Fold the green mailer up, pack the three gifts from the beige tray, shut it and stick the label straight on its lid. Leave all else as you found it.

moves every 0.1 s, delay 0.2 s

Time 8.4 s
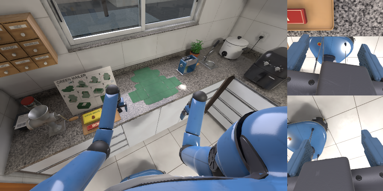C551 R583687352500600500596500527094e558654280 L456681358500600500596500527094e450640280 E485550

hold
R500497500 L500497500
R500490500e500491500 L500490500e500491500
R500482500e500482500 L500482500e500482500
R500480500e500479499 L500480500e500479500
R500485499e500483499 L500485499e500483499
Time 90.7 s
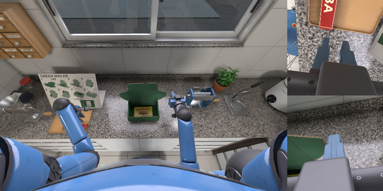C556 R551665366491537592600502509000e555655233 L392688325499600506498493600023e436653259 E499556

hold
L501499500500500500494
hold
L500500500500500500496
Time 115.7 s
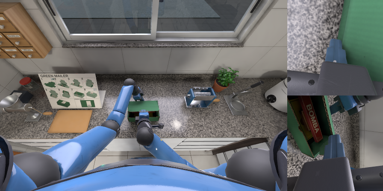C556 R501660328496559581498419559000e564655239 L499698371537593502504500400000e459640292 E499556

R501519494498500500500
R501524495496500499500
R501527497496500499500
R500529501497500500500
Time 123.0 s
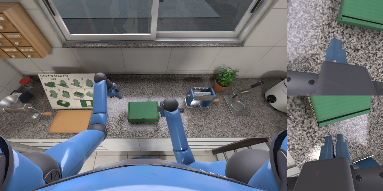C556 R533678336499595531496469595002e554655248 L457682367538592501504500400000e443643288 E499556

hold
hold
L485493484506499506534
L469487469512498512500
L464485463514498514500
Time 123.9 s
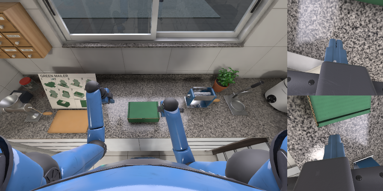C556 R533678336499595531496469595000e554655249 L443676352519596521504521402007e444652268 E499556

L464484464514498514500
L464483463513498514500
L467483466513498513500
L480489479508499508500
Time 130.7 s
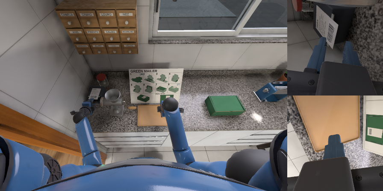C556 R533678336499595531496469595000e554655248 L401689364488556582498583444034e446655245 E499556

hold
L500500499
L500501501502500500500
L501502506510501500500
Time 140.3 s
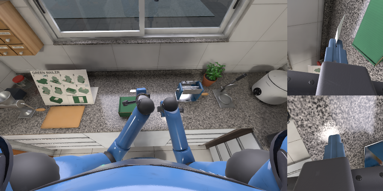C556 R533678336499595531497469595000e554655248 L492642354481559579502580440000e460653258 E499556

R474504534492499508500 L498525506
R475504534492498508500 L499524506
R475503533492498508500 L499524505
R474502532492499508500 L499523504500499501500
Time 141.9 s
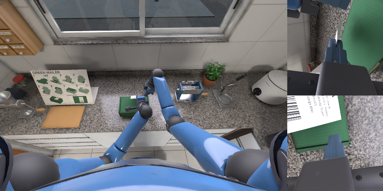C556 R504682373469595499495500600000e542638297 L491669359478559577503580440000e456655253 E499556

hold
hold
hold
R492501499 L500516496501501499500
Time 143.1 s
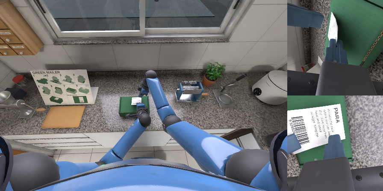C556 R493684372469595498495500600000e537636297 L491684354481559579503580441000e451655247 E499556

R483507498500501500500 L500509498
R489511499 L500508499
R494514500 L500507499
R498513500 L500504499
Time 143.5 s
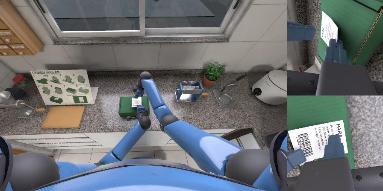C556 R486686371469595498496500600000e533635298 L491688353481559579503580441000e450655246 E499556

R500510500
R501510500
R501509499
R500506499
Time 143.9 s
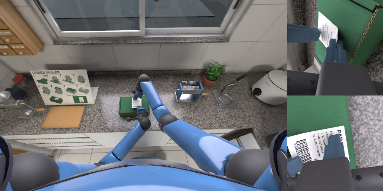C556 R483692371469595499496500600000e533635298 L491691352481559579503580441000e450655245 E499556

L500499500500500500510
R500502499 L500499500500500500509
R500497499 L500498500
R500492499
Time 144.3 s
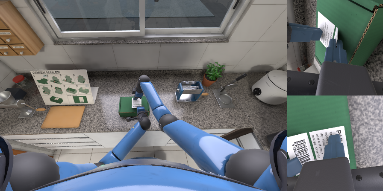C556 R483693371469595499496500600000e533635298 L491691353481559579503580441000e450655246 E499556

R500489499
R501492494 L500499499
R501497488 L498498498
R501503481 L491492490
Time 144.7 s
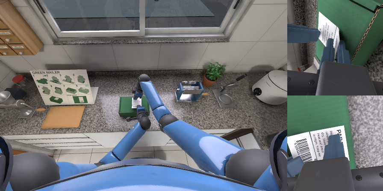C556 R483691370469595499496500600000e533635297 L491691352481559579503580440008e450655245 E499556

R500508478 L482487481
R500512484 L475486478
R499513494 L470488477
R499508499 L468491479
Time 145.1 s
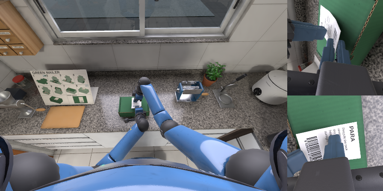C556 R484692363469595499496500600000e534640290 L487687348481559579503580440008e446656241 E499556

R499505500 L466492481
R499496500 L465493482
R499486496 L468493483
R500487479 L481495489
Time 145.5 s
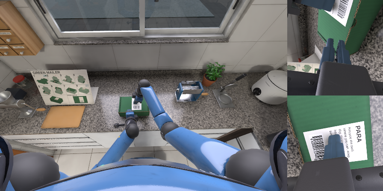C556 R484694363469595500496499600000e535641291 L475683340481559579503580441008e436654229 E499555

R502496461 L494498495
R502505470 L500499498
R501511490
R500513500
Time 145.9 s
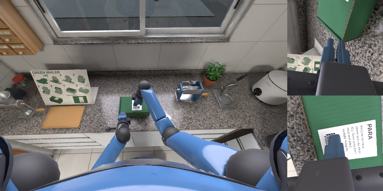C556 R485690353470595499496500600000e537645282 L465681333482559579503580440008e433651219 E499556

R500513502
R500508502
R500507501
hold
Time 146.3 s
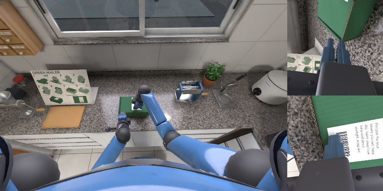C556 R484694351469595499496500600000e537647280 L464681333481559579503580441008e432651220 E499555

hold
hold
hold
hold
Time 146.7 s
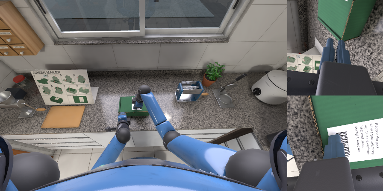C556 R484694351469595499496500600000e537646281 L464681333481559579503580441008e433651220 E499556

L499501503
hold
hold
hold
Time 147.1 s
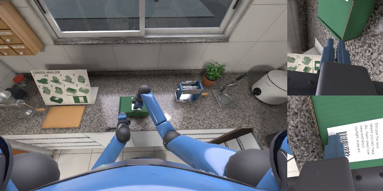C556 R484694351469595499496500600000e538647281 L464681334481559579503580441008e433651220 E499556

R509490500501500499540 L496487503498500500540
R520476499503500498540 L490477504497500500540
R532475497506501497540 L481484506495501498540
R544483495507501495540 L472495507493502498540
R549487493507501495540 L468500508492502498540
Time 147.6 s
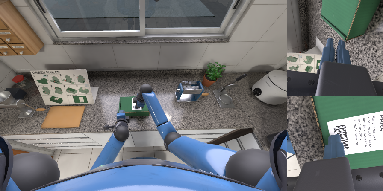C556 R489689350471596501496498600000e540648278 L462676334481561577503579439009e435652219 E499556

R550488494508501495540 L468502508491501498537
R549489495508501494540 L468504509491501498500
R549489496507501494536 L467504510491502497500
R549488496508502494500 L466504509491502497500
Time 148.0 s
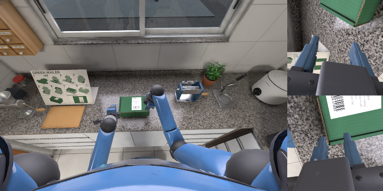C556 R509682348477597513497486599039e547652270 L448675338486570570504571429067e444653221 E499556

R546489495507502494500 L469503508492501498500
R528493496504501496500 L482502504495501499500
R510497498
L500500499
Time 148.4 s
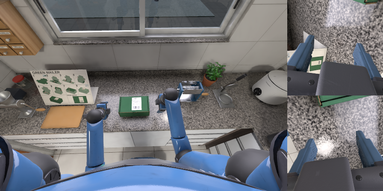C556 R530677346486596524498475597075e552654260 L434677341491579560505561421075e449655230 E499556

R500500500500500500500
hold
hold
L500500500
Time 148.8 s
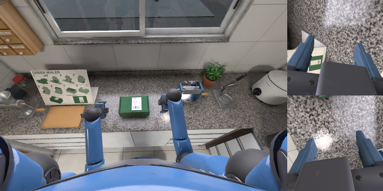C556 R533677345487596525498474597075e553654259 L433677342492580559504559420075e449655232 E499556

L500500499
L501500498
hold
hold
hold
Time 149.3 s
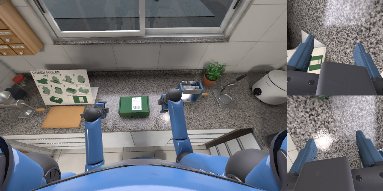C556 R532677345487596525498474597075e553654259 L433677341492580559504559420075e449655232 E499556

hold
hold
hold
hold
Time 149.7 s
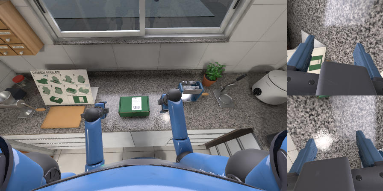C556 R533677345487596525498474597075e553654259 L433677341492580559504559420075e449655232 E499556

hold
hold
hold
hold
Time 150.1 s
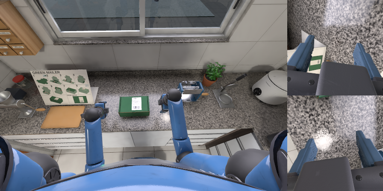C556 R532677345487596525498474597075e553654259 L433677341492580559504559420075e449655232 E499556

done
